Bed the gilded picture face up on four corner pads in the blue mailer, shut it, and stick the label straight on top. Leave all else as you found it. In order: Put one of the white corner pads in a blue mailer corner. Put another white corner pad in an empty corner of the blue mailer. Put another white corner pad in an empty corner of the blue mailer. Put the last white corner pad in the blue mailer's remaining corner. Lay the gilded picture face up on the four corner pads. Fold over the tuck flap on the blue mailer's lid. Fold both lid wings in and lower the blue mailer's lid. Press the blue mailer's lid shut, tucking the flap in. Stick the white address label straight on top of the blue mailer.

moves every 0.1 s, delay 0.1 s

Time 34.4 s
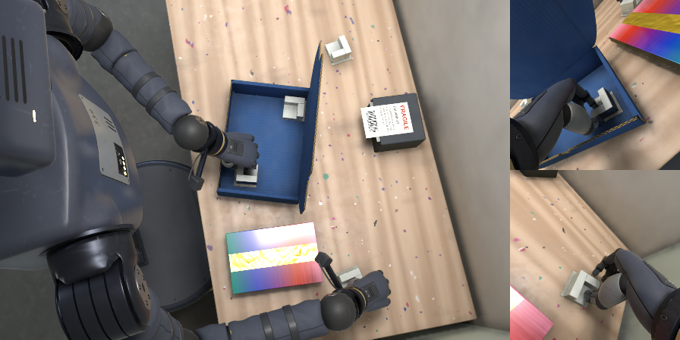C577 R566808250500600500593500537020t515522624i516571625m506544574r490540566l479539559e468754219 L497807320499600498400499509005t515468624i516442625m506455563r490458556l478458551e418754383

Rt500504500i500497500 Lt500501500i500499500
Rt500504500i500497500 L499500498t500502500i499498500
Ri500497500 L499498498t500504500i500497500
Rt499503500i499497500 L499495499t500504500i499496500
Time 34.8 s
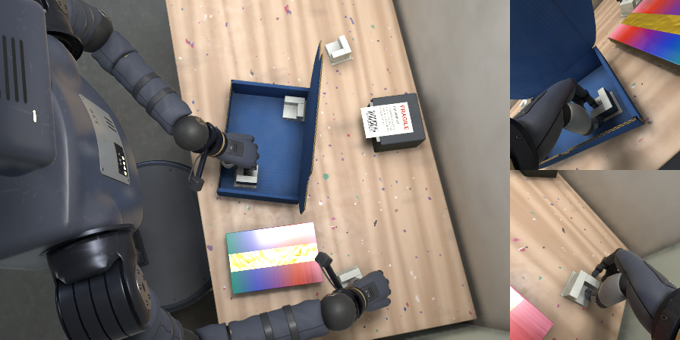C577 R566808250500600500593500537014t515527624i516568625m506544574r490540566l479539559e468754219 L497807319499600498400499509007t515469624i516440625m506455563r490458556l478458551e418754382

Rt499503500i499497500 L501488500499500501500t500506500i499493500m500502503r500500503l500501501
Rt500503500i500496500 L505482500t500504500i499494500m500501504r500501504l501502505
Rt500503500i500496500 L518485498499501502500i500495500m500500506r500500505l500501504
Rt500503500i500496500 L528495496498502503500m500500504r500500504l500501503
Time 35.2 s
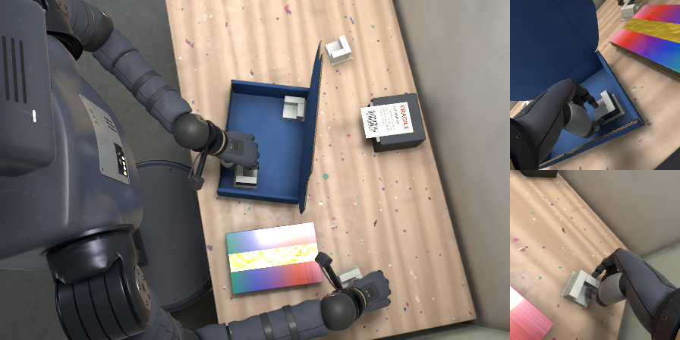C577 R566808250500600500593500537009t515530624i515565625m506544574r490540566l479539559e468754219 L497803319498600497400498509015t515475624i515434625m506456565r490458558l478459553e419754382

Rt500503500i500496500 L528506496498501503500m500502505r500500504l500500502
Rt500503500i500496500 L521513497498501502500m500502504r500500502
Rt500501500i500498500 L509515497498501502500r500500502l500500502
Rt501507498i501494498m500500498r500500498l500500499 L499514497m500500502r500500502
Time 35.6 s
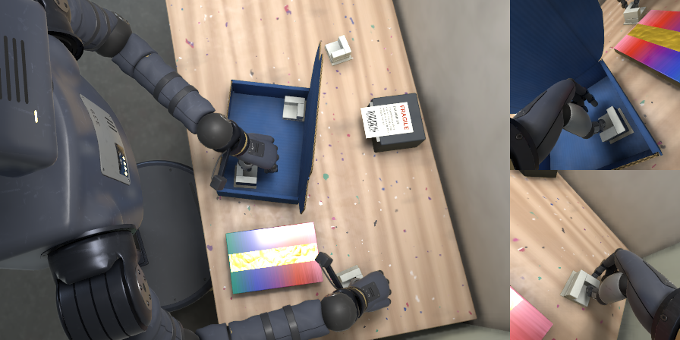C577 R567808250500600500593500537005t515532624i515561626m506544574r490540566l479539559e468754219 L508804317494600495401494511016t515475624i515431625m506458571r490458563l478460556e428754379

Rt501512496i502489496m500500497r500500497l500500497 L490509496m500499502l500500502
Rt501514495i502487495m500500497 L485504494r500501501e492501501
Rt501514495i502486495m500500497r500500497 L483501493r500501501l501500501
Rt501514496m500500497r500500497l501501498 L484500493
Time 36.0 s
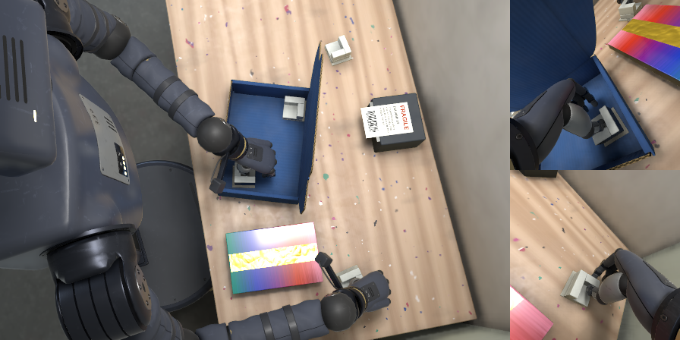C577 R566808250500600500593500537003t515534624i516560625m506544572r490540564l479539557e468754219 L505808315492600494401493511017t515476624i515431625m506457574r490458565l478460558e427755379

Rm500500497l501501498 L486500493r500501501
Rm500500497r500500497l501501498 L489500494l500501501
Rm500500497l500500498 L492500496
Rm500500497r499500497l500500498 L495500499
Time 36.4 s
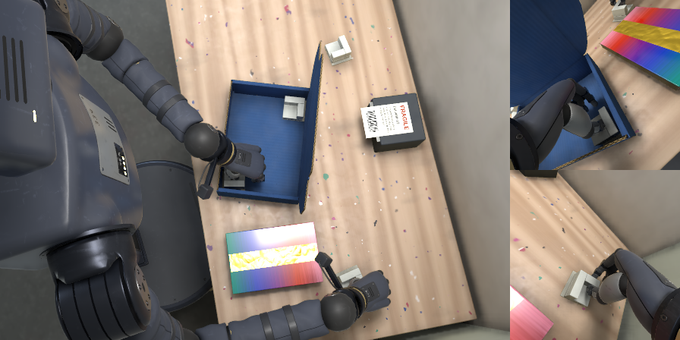C577 R566808250500600500593500537003t515534624i516560625m506544569r491540561l479540555e468754219 L499808312493600494401493511017t515476624i515431625m506457574r490460566l479460559e423755378

L499500498
Rm500500497r500501498l500501498 L502499497
L504497500
L505494505
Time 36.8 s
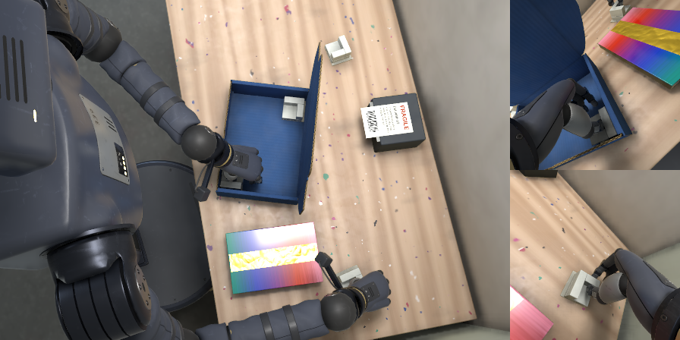C577 R566808250500600500593500537003t515534624i516560625m507544566r490540558l479540552e468754219 L498808311492600494401493511016t515475624i515431625m506457574r490460566l478461560e422756377

Rm500501498r499501499l500501499 L506482507
L507472507
L505479504
Ri502487496r500501499 L501492501
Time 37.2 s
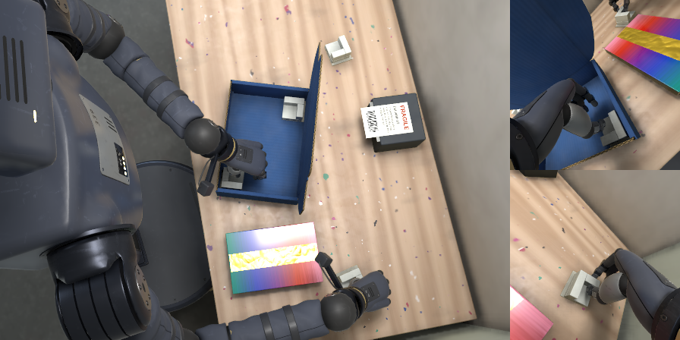C577 R566808250500600500593500537003t515534624i516560625m507545563r490542557l478542551e468754219 L500801314493600494401493511017t515475624i515431625m506457574r490460566l478461560e424755379

hold
L500500500
hold
hold
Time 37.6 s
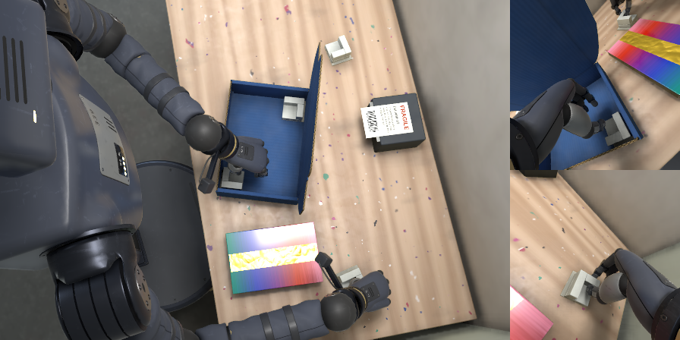C577 R566808250500600500593500537003t515534624i516560625m507545562r490542556l478542551e468754219 L501799314492600494401493511017t515475624i515431625m506457574r490460566l478461560e425755379

L501500500
hold
hold
hold
L503494522495495499500t500503500i500498500
